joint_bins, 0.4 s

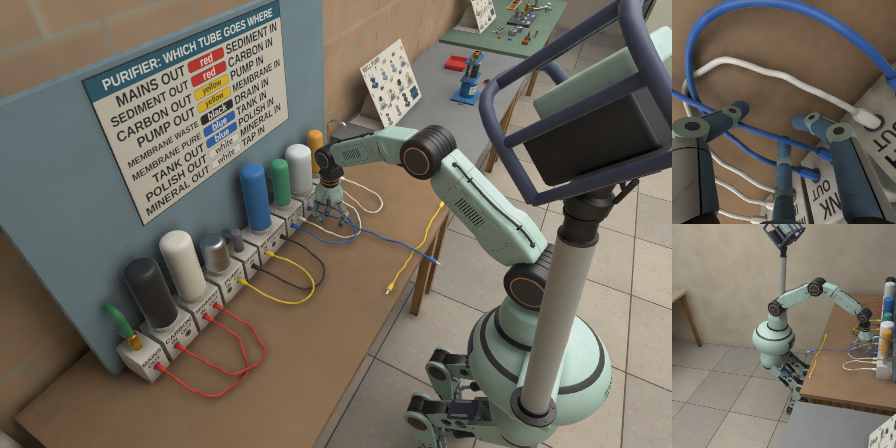R joints 12 44 68 4 54 -14, 605 -127 832, 7 0 -100, 100 2 7, 44, tips 0 -52 147, 16 10 147, -17 10 147. Torso joints 204. Base. Camera 48 754 1766, 37 -63 -68, -86 -51 0

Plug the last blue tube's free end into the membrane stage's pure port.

128 128 128 128 128 128 49 128 128 128 125 127 127 132 126 127 128 128 128 128
